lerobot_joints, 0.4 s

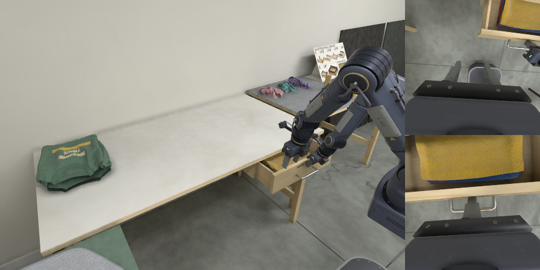R joints -36 80 -22 94 55 -12 -25, 526 -13 770, 46 -1 -89, -1 -100 0, 0. L joints 20 29 13 116 -48 29 30, 445 257 947, 21 -5 -98, 0 -100 5, 54. Torso joints 592. Base. Camera -93 1018 1589, 74 -46 -50, -54 -84 -3
{"right_j1.pos": -35.8, "right_j2.pos": 80.0, "right_j3.pos": -21.9, "right_j4.pos": 94.0, "right_j5.pos": 55.0, "right_j6.pos": -11.9, "right_j7.pos": -25.5, "right_grip.pos": 0, "left_j1.pos": 19.9, "left_j2.pos": 28.9, "left_j3.pos": 13.4, "left_j4.pos": 116.0, "left_j5.pos": -48.0, "left_j6.pos": 29.1, "left_j7.pos": 30.2, "left_grip.pos": 49, "t1.pos": 591.9, "forward.pos": 0.0, "left.pos": 0.0, "turn_left.pos": 0.0}

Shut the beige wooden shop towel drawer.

{"right_j1.pos": -37.6, "right_j2.pos": 83.5, "right_j3.pos": -28.5, "right_j4.pos": 86.5, "right_j5.pos": 58.9, "right_j6.pos": -5.5, "right_j7.pos": -26.5, "right_grip.pos": 0, "left_j1.pos": 19.9, "left_j2.pos": 28.9, "left_j3.pos": 13.4, "left_j4.pos": 116.0, "left_j5.pos": -48.0, "left_j6.pos": 29.1, "left_j7.pos": 30.1, "left_grip.pos": 49, "t1.pos": 591.8, "forward.pos": 0.0, "left.pos": 0.1, "turn_left.pos": 0.0}
